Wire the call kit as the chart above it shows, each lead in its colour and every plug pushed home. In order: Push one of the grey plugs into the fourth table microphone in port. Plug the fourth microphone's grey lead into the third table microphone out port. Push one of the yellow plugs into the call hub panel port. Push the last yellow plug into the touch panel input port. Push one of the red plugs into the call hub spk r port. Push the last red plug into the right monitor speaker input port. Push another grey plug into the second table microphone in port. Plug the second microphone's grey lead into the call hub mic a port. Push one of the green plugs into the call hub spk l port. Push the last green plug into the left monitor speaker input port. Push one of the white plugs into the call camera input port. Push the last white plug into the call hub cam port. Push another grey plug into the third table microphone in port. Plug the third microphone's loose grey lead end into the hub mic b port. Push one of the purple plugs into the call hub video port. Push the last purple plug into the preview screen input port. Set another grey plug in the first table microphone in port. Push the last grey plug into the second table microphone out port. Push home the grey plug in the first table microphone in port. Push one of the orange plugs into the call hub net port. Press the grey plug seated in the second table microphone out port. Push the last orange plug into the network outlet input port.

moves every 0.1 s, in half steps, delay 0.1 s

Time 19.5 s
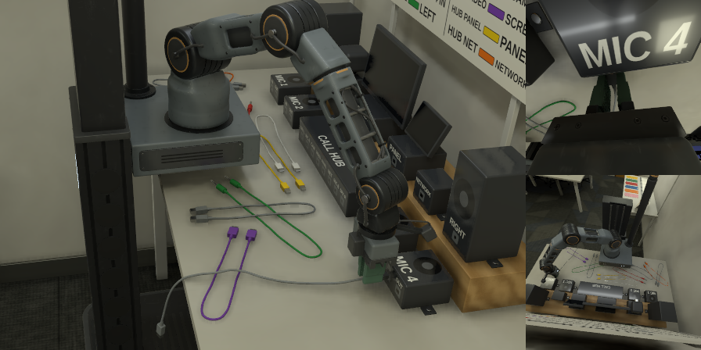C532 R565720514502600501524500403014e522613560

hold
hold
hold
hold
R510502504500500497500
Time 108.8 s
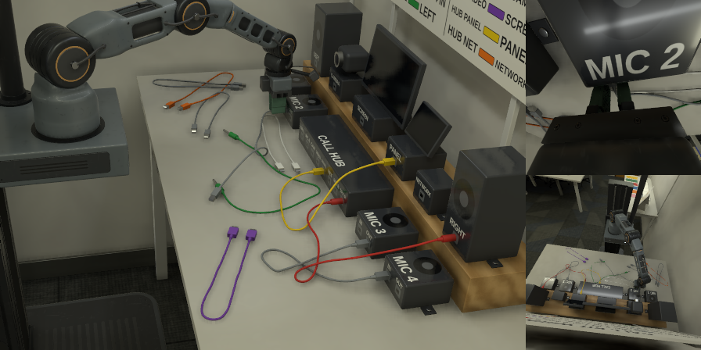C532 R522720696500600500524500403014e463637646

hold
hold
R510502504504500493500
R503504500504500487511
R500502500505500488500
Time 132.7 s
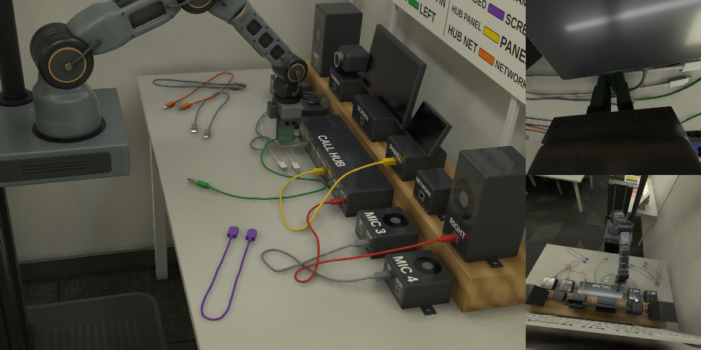C532 R526720655499600500524500403012e469615627

R509500502500500497500
R519500506501500496500
R526500507
R533498508500500500500
R533498508
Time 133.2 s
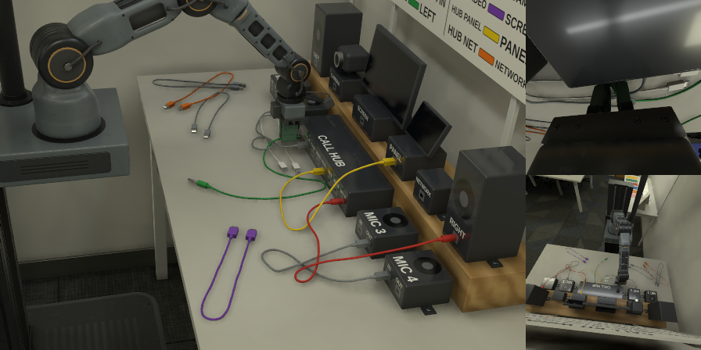C532 R529720656499600499524500403012e470618627

R537500509
R529500507
hold
hold
R510498504
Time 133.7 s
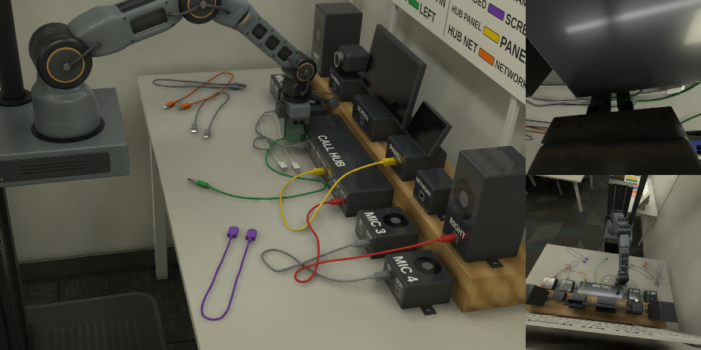C532 R531720657498600499524500403012e471621628

R501498501501500496512
R500498500
hold
hold
R500500500501500499500
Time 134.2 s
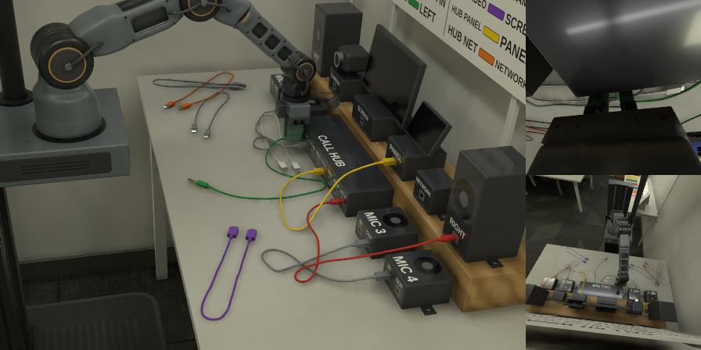C532 R532720657500600500523500403024e471620627

hold
R499498501
R497478500
R494458500
R483442492500494500500
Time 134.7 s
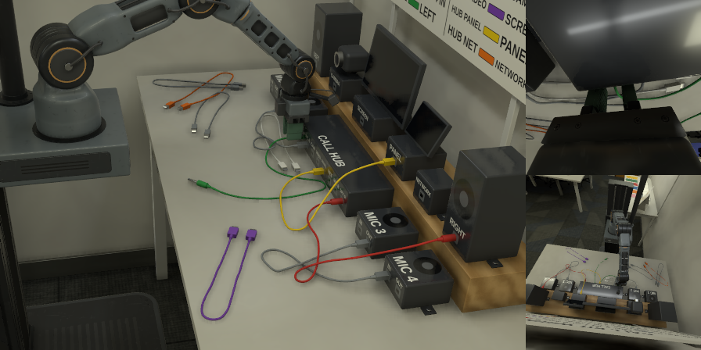C532 R531715657500600500524500403024e470616627

R469438483500486500500
R460450467500466500500
R452468451500444500500
R443480438499424501500
R435484428499414501500
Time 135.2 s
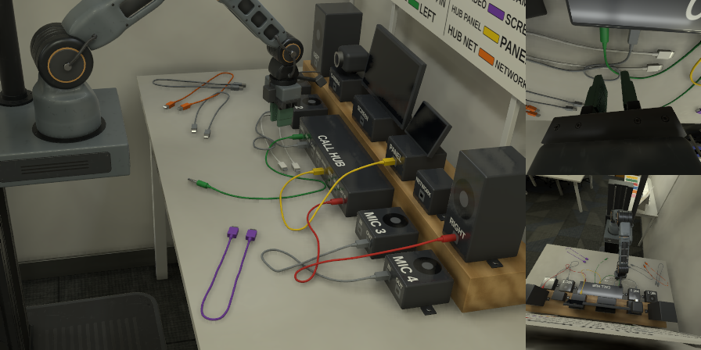C532 R518705645501600500565500424024e462599621

R432492423500408503500
R432500423500406503500
R431506424499404501500
R431508424500406500500
R431510424500406500500
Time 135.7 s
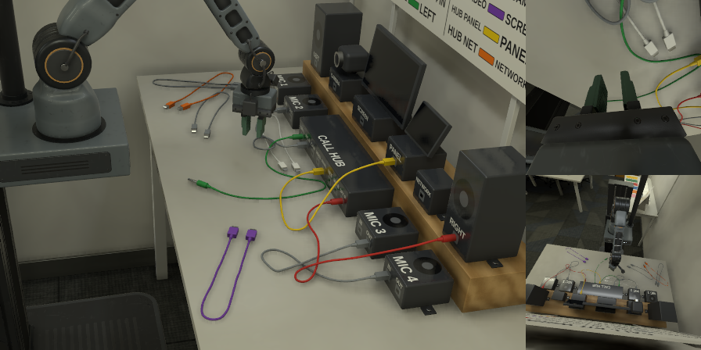C532 R502705627500600500599500489024e454587611

R432510423499406501500
R431510424499404501500
R433510426499406501500
R438508431500414500500
R445508439500422500500
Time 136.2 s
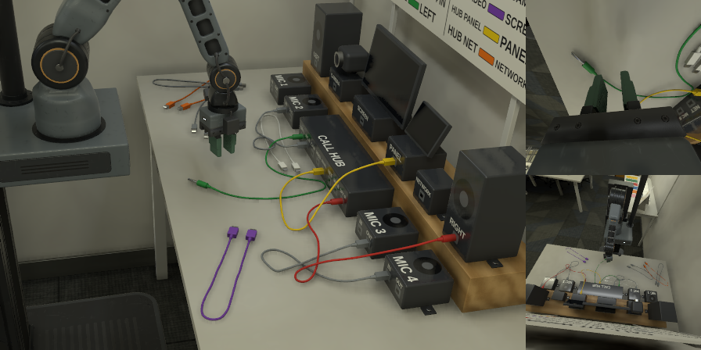C532 R485708607501600500575500566024e449581602

R460506455499442501500
R473504470499462501500
R488502486499480501500
R496500496
hold
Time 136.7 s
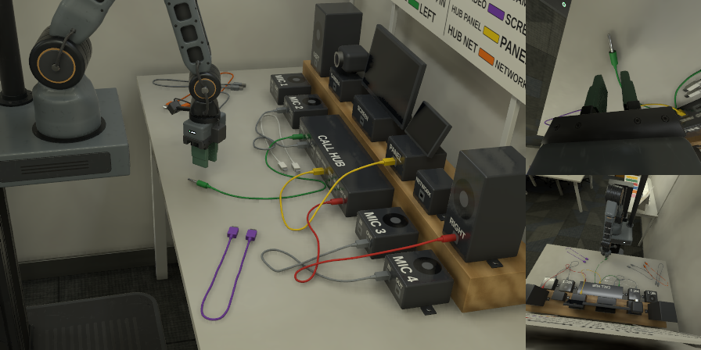C532 R479709600500600500551500586024e448580598

hold
R507520495
R514542494501502499500
R517560493
R514566494
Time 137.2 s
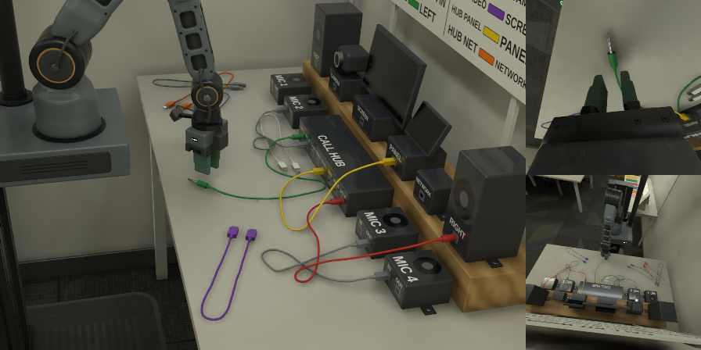C532 R481716599500600500552500586024e455586598

R508558497
R503542500
R500522500500500500500
hold
hold
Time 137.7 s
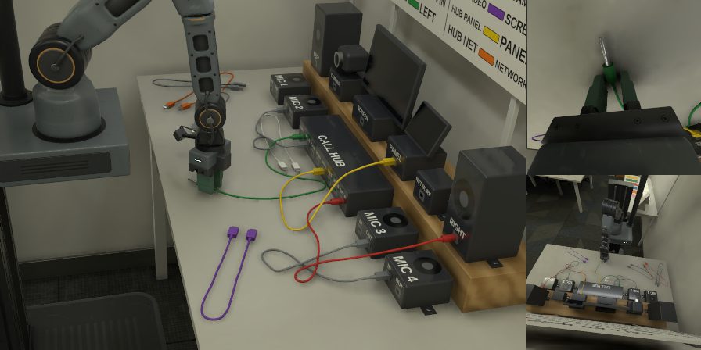C532 R482726599500600500552500586024e463593598

R500498500500500500476
hold
hold
hold
hold
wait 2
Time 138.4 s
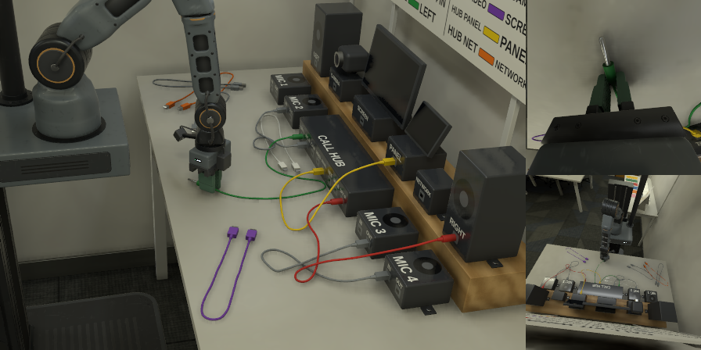C532 R482725599500600500552500586012e463593598

hold
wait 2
R500478500
R500456500
R500438506500504500500
R501434514500508500500
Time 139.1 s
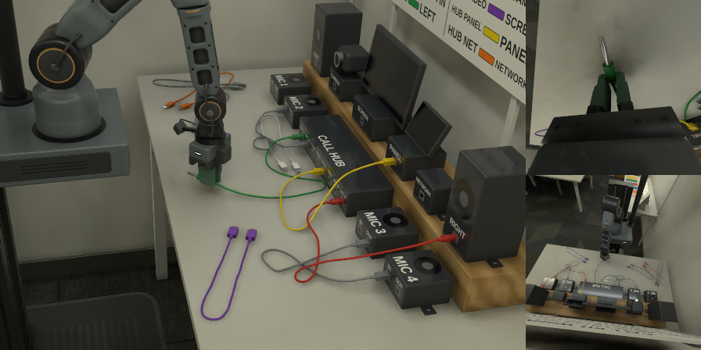C532 R482716600500600500553500585012e457587598

R502448540500522500500
R503470568500540500500
R506484597500556500500
R509484616500566500500
R508484626501572501500
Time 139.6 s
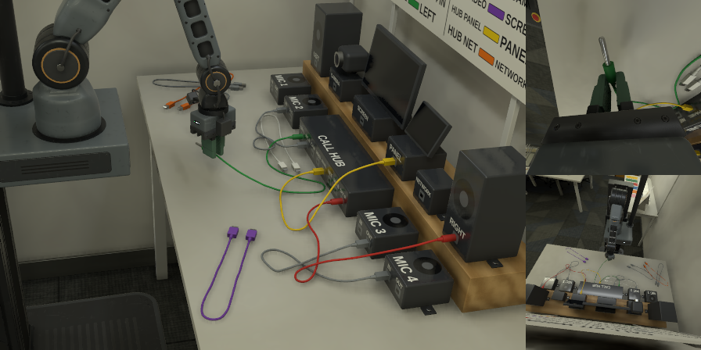C532 R483708622501600499584500554012e449582609

R508484628501574501500
R508484628501574499500
R507484630501574499500
R506484627503574500500
R506484627501574501500
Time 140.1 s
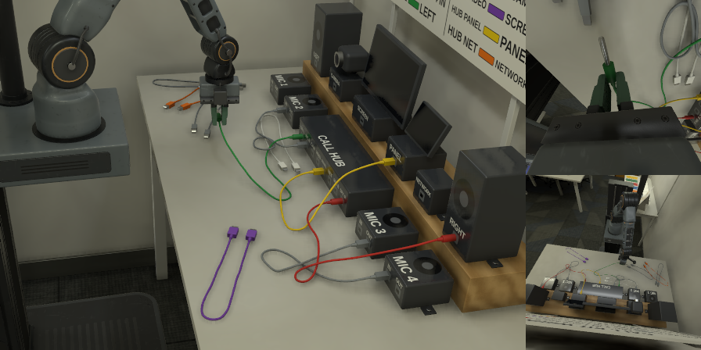C532 R485704655500600500600500491012e445585624

R508484628500574500500
R508486628501574499500
R508486628501576499500
R509484627503574500500
R509484630503574500500
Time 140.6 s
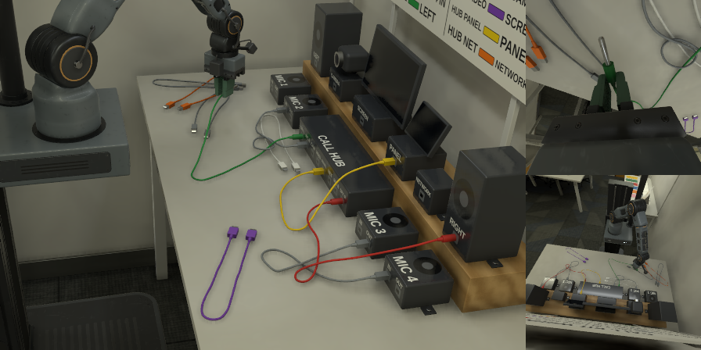C532 R486700685500600500577500436012e444593639

R508484626501574499500
R507486617500570500500
R508488604501562499500
R507490579503546500500
R504494552503530500500
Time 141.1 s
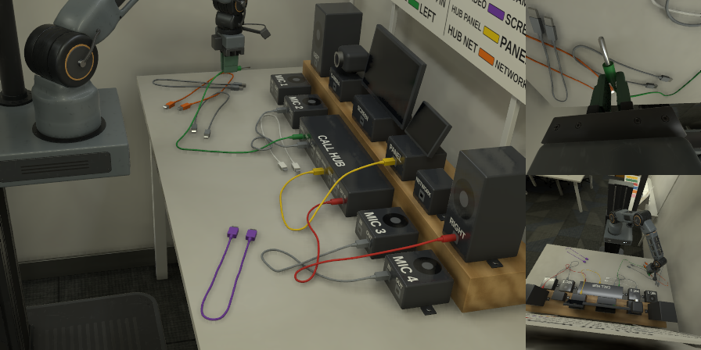C532 R487696715500600500528500404012e444608652

R501496525500516500500
R500500508500506500500
hold
R501500499
hold
